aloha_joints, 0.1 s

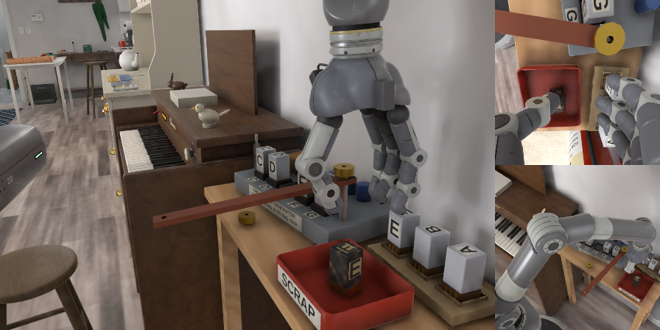R joints 9 33 -10 92 -8 62 -48, 640 -162 919, 6 1 -100, 98 16 6, 47, tips 0 -36 175, 30 48 186, 0 34 178, -30 41 183. Torso joints 691. Camera 436 -642 1130, 12 94 -32, 99 -14 -4
[0.162, 0.569, -0.167, 1.604, -0.148, 1.084, -0.842, 0.31, 0.000, -0.036, 0.175, 0.030, 0.048, 0.186, 0.000, 0.034, 0.178, -0.030, 0.041, 0.183, 0.691]

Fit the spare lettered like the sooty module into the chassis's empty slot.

[0.158, 0.588, -0.165, 1.573, -0.152, 1.099, -0.839, 0.30, 0.000, -0.036, 0.175, 0.030, 0.042, 0.184, 0.000, 0.034, 0.178, -0.030, 0.035, 0.181, 0.691]
